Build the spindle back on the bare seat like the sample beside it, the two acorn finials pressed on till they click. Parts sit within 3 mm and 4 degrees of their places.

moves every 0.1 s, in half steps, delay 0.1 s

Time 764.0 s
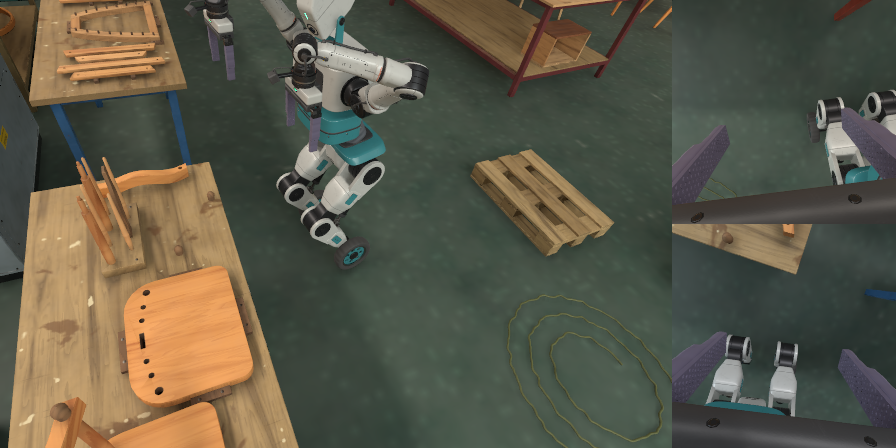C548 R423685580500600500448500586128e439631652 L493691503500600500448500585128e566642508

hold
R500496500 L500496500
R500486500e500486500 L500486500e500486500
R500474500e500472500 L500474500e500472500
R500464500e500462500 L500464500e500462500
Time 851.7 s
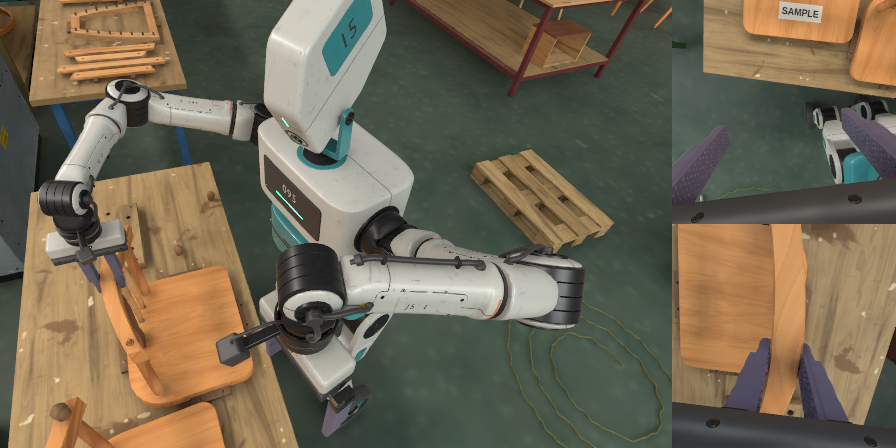C548 R396706376501600500407500463030e399638451 L502654304500600500438500579128e573605317

hold
hold
R500500500
R500500500500500500504
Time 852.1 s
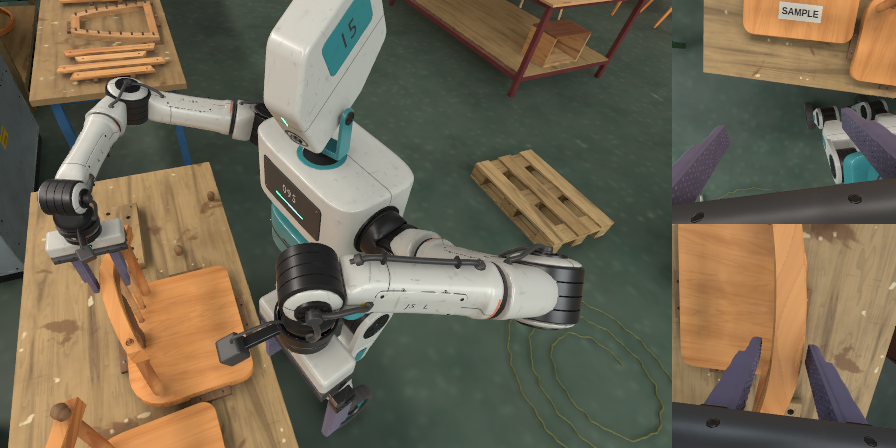C548 R396706376500600500407500463050e399638451 L502654304500600500438500579128e573605317

hold
R500496500
R500474500
R499450503
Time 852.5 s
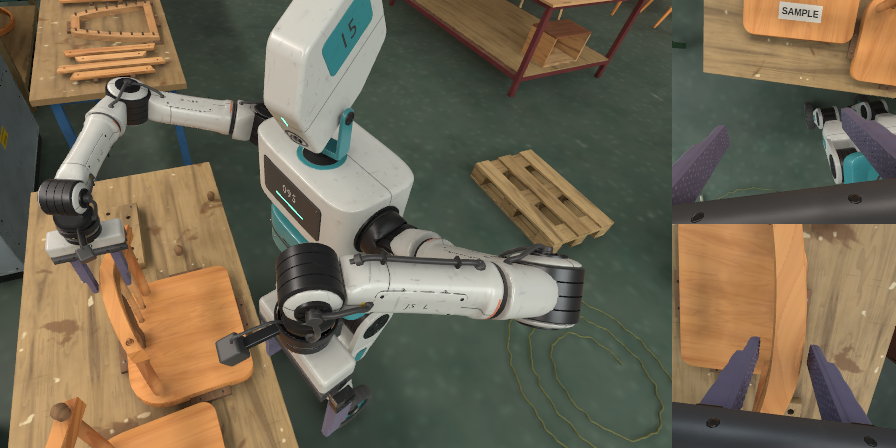C548 R396706376500600500407500463054e399638451 L502654304500600500438500579128e573605317

R499434516
R498432530500498500494
R498452548500486500500
R494476564500472500500
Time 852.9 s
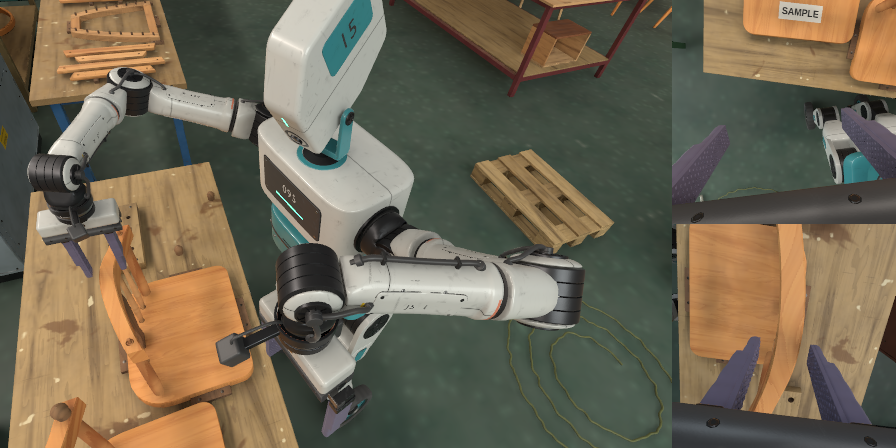C548 R396693380500600499407500463054e400633455 L502654304500600500438500579128e573605317

R492490585500466500500
R491498601502466499500
R492502607502466499500
R492504607502464499500
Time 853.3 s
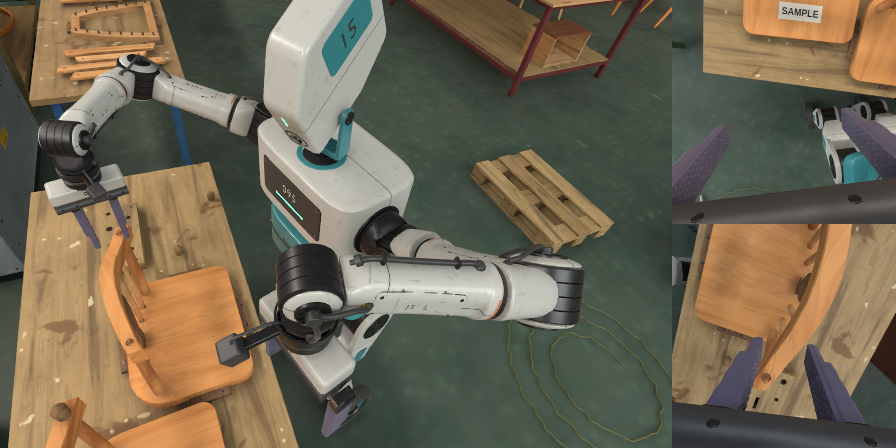C548 R394690398500600499419500442048e399634472 L502654304500600500438500579128e573605317

R493514605503464501500
R495526599503464501500
R498538593502464499500
R499548586502462499500
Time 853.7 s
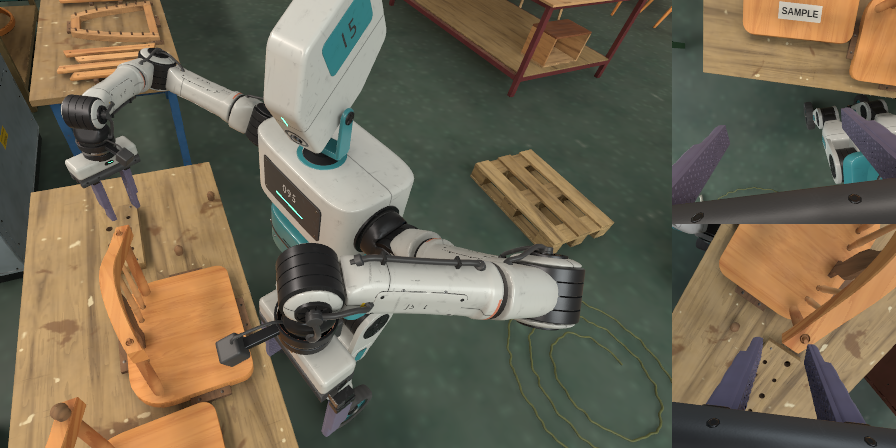C548 R393693421500600499438499422048e403641494 L502654304500600500438500579128e573605317

R502558571502462499500
R504564556502464499500
R504572547500464500500
R507582544501462502500
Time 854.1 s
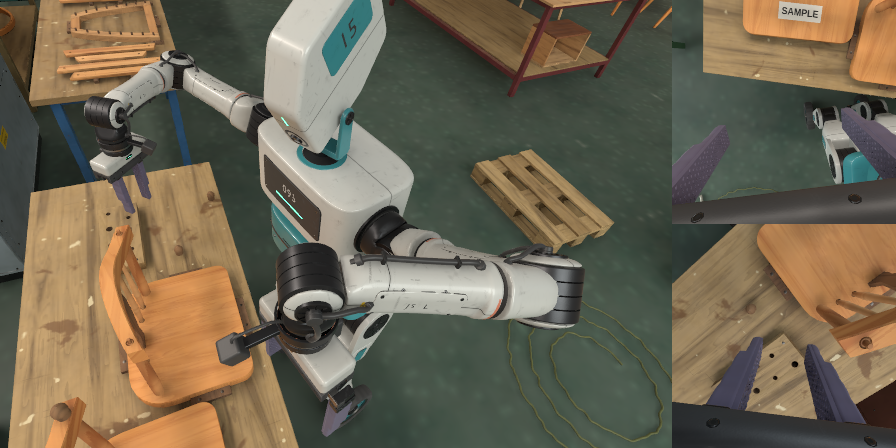C548 R393705437500600500463500407048e410650509 L502654304500600500438500579128e573605317

R508592538501464502500
R511598530500464500500
R511602526500464500500
R511604526500466500500
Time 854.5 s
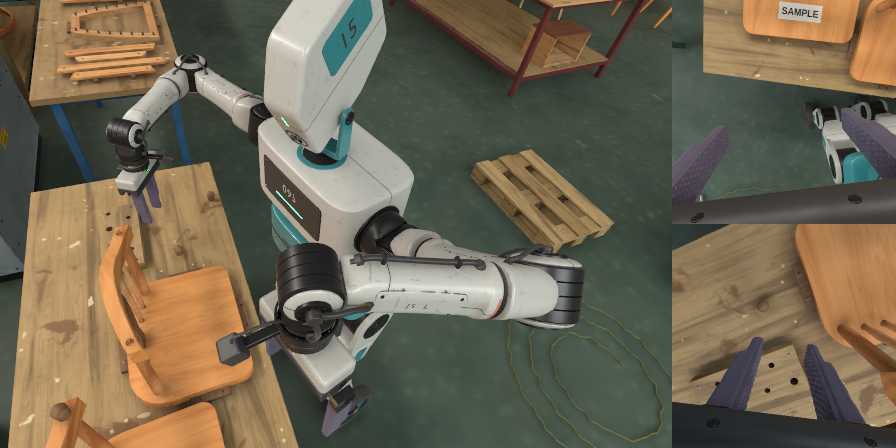C548 R395725446500600500490500400048e417655517 L502654304500600500438500579128e573605317

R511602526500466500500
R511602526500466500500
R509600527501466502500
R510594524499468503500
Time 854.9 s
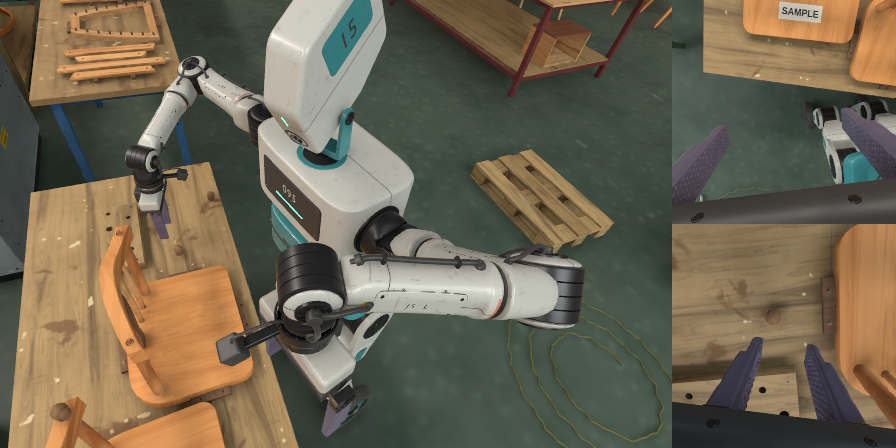C548 R397749451501600500517500401048e418658519 L502654304500600500438500579128e573605317

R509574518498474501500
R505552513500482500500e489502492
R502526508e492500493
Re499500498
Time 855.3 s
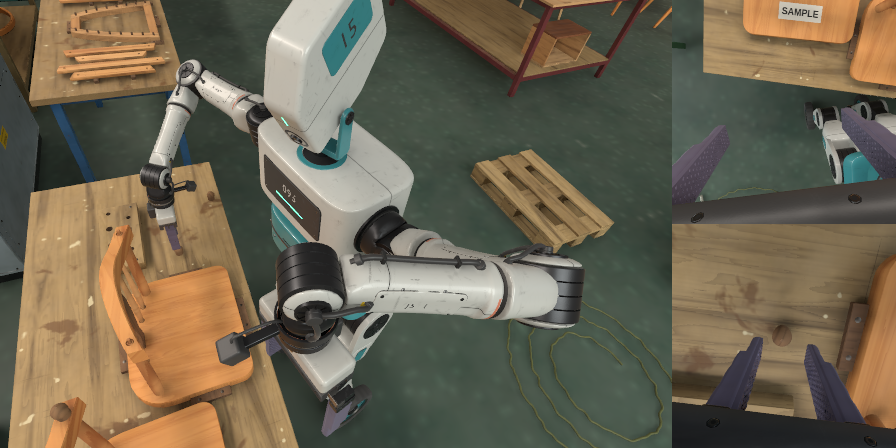C548 R399766456500600500537500407048e417660518 L502654304500600500438500579128e573604317

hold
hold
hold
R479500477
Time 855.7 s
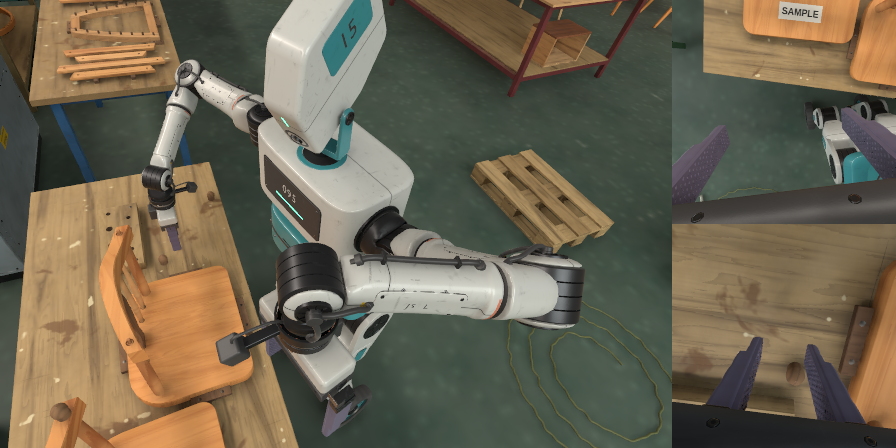C548 R399766456500600500537500407048e417660518 L502654304500600500438500579128e573605317

R460500457
R456500453
R464500460e468496460
R479500477
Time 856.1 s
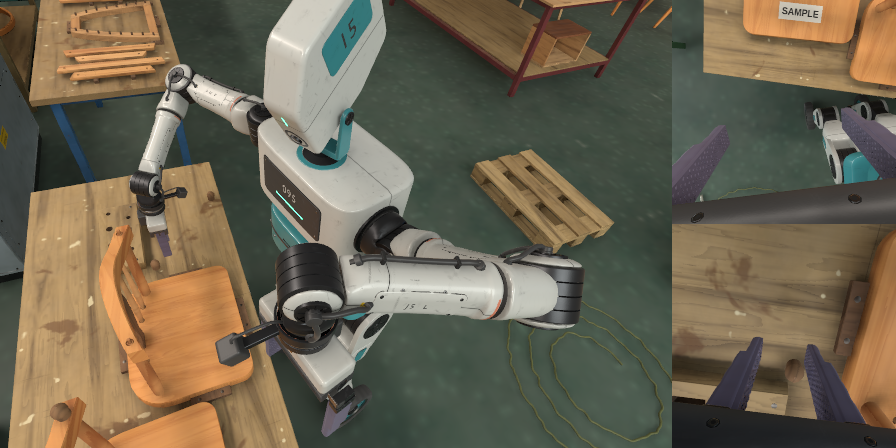C548 R392767449500600500537500407048e411661511 L502654304500600500438500579128e573605317

hold
R500500500
hold
R498500501500498500500
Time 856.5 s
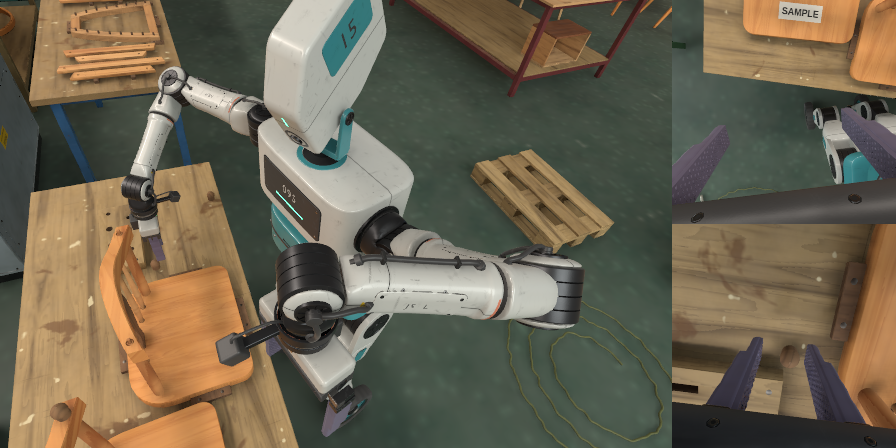C548 R390767446500600500537500407048e408660507 L502654304500600500438500579128e573605318

R494500505500490500500
R488500511500480500500
R480500514500472500500
R477500516500466500500
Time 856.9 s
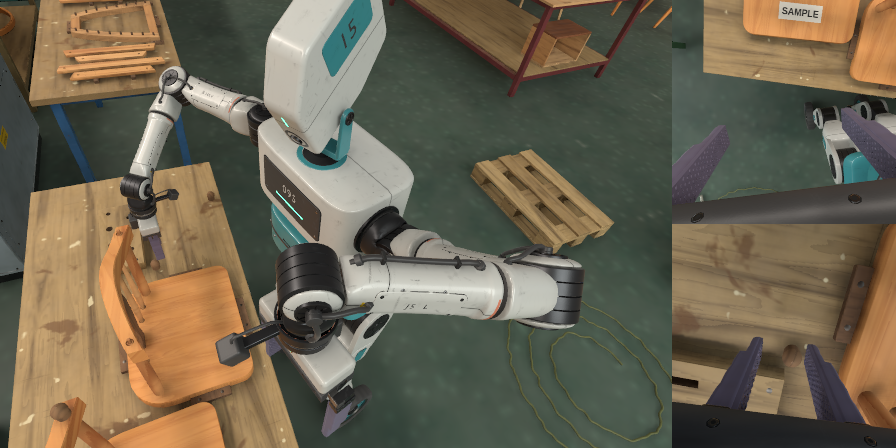C548 R388767447500600500544500410048e409660508 L502654304500600500438500579128e573605318

R475500517500462500500
R474500520500462500500
R476500519500462500500
R476500519500462500500
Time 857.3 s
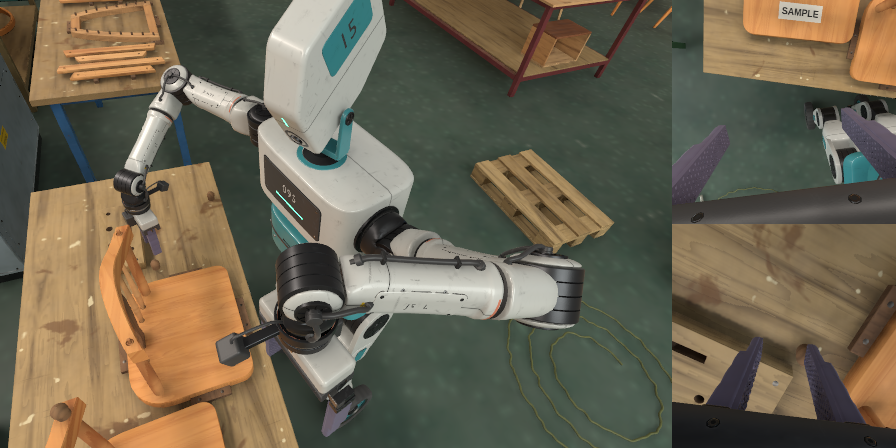C548 R383766451500600500567500426048e410660509 L502654304500600500438500579128e573605318

R477500516500462500500
R478500514500462500500
R481500512500462500500
R485500510500462500500
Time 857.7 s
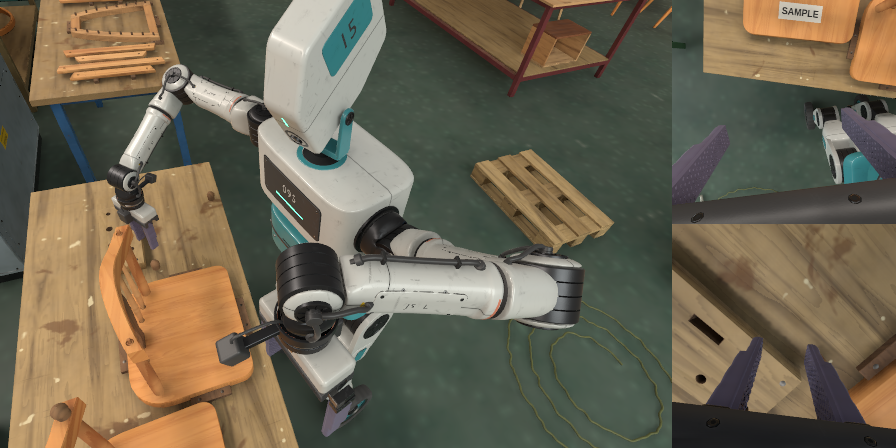C548 R378766455500600500586500449048e410660510 L502654304500600500438500579128e573605317

R485500510501462502500
R488500506501462502500
R490500503500462500500
R492500502500462500500
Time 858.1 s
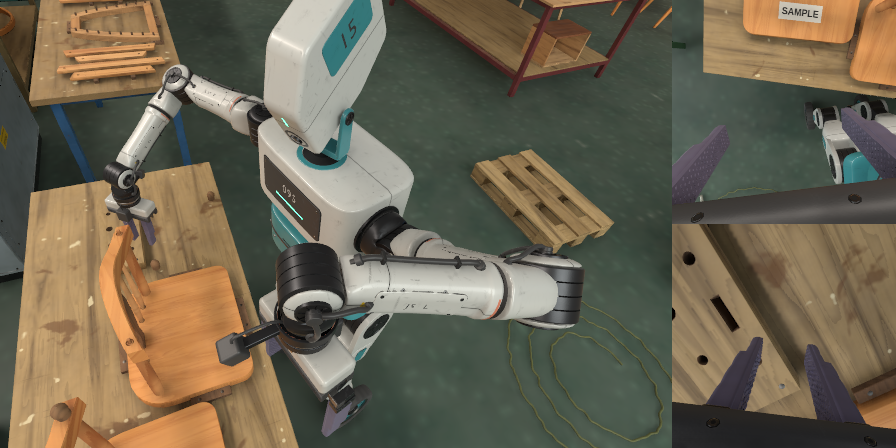C548 R375767457500600500597500476048e410660510 L502654304500600500438500579128e573605317

R495500498500462500500
R498500496500464500500e495494494
R500500496500464500500
R501500493500462500500
